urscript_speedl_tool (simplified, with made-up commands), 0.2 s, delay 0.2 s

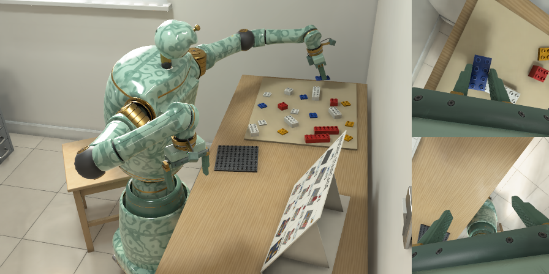R -97 910 1151, 1 100 0, -85 1 -53, 110. L 485 1069 2069, 33 94 -1, 2 -2 -100, 31. Base. Camera 1144, -3 56 83, 100 5 0

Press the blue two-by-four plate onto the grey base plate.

right: speedl(in_tool([0.000, 0.000, 0.000, 0.00, 0.00, 0.00]), a=5)
right: rq_move(0)
left: speedl(in_tool([-0.065, 0.152, -0.025, -0.09, 0.02, 0.47]), a=5)
left: rq_move(208)
set_base([0.000, 0.000, 0.00])
